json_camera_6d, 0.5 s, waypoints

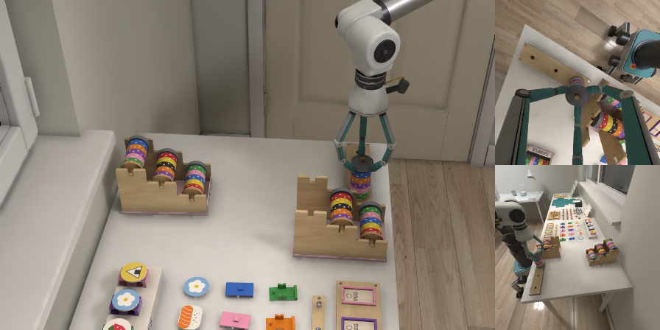R 242 -5 1567, 2 77 64, -9 64 -77, 38, tips 0 -27 198, 22 13 198, -21 12 198. Base. Camera 1115, -2 -77 -64
{"arm": {"position": [0.242, -0.005, 1.567], "rotation": [0.995, 0.045, -0.085, -0.095, 0.636, -0.766], "gripper": 0.038, "thumb": [0.000, -0.027, 0.198], "index": [0.022, 0.013, 0.198], "middle": [-0.021, 0.012, 0.198]}, "base": [0.000, 0.000, 0.000]}

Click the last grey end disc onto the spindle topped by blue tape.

{"arm": {"position": [0.243, 0.006, 1.577], "rotation": [0.995, 0.043, -0.087, -0.095, 0.635, -0.766], "gripper": 0.023, "thumb": [0.000, 0.008, 0.185], "index": [-0.019, -0.011, 0.178], "middle": [0.020, -0.012, 0.178]}, "base": [0.000, 0.000, 0.000]}
